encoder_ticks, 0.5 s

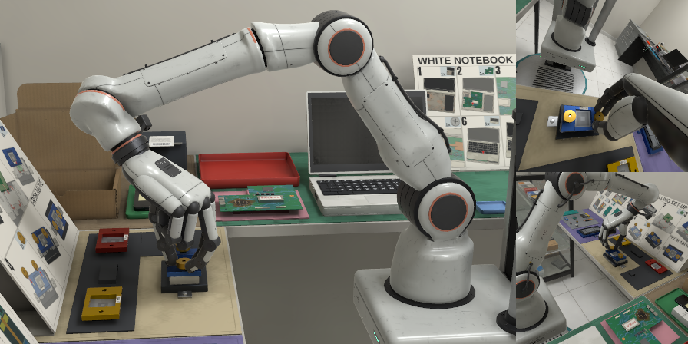R joints -5 27 82 -28 130 165, 526 90 59, -1 -1 -100, -88 47 0, 20, tips 21 44 177, 34 84 178, 9 85 178, -15 61 79, -31 59 72. Torso joints 274. Base. Camera 550 1448 648, -10 -95 -31, -99 11 1
1995,2357,2976,1732,3526,3929,20,21,44,177,34,84,178,9,85,178,-15,61,79,-31,59,72,274,0,0,2048

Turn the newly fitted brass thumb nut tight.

1999,2350,2984,1748,3512,3938,31,22,39,176,33,92,177,9,91,177,-14,56,87,-29,55,79,274,0,0,2048
